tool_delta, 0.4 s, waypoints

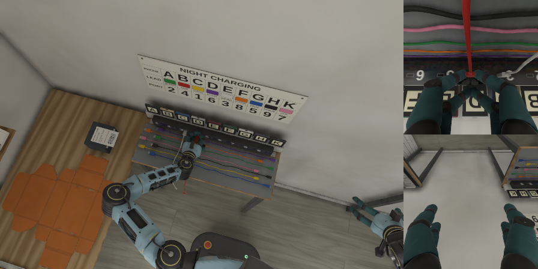R 552 998 93, 16 82 55, -96 0 28, 112, tips 19 -66 131, 19 66 131, -19 66 131, -19 -66 131. L -26 1318 454, 23 53 82, -96 -1 27, 9, tips 18 12 130, 19 -13 130, -19 -4 130, -19 6 130. Base. Camera 2227, 0 94 33, 100 0 0

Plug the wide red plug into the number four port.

R500500500500500500500t500500500i500500500m500500500r500500500 L494499509502499500491t500480490i500533479m500532476r500469477 B500500500
